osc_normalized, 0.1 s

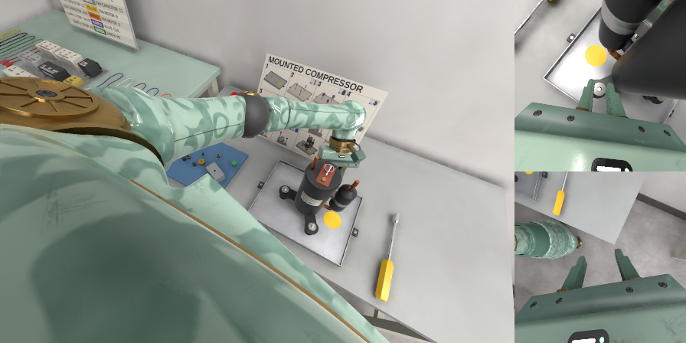R 340 -499 314, 20 26 -95, 77 -64 -1, 52. L 468 82 95, -40 -34 -85, -63 78 -1, 21. Base. Head 44 59. Camera 93 47 665, 37 36 -86, 69 -72 0

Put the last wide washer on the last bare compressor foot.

[0.000, 0.000, 0.000, 0.000, 0.000, 0.000, 0.05, 0.002, 0.001, -0.012, 0.000, 0.000, 0.000, 1.00, 0.000, 0.000, 0.000, 0.000, 0.000]
